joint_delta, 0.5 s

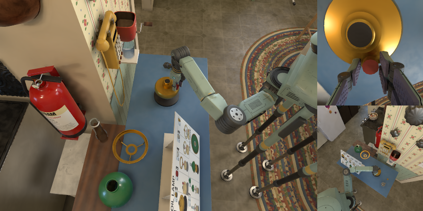R joints -77 106 81 104 73 95 -30, 666 186 139, 0 0 -100, 3 -100 0, 32. Torso joints 602. Base. Camera 348 817 1153, 28 -41 -87, -82 -57 0

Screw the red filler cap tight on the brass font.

R498508505501494493433485 B500500500
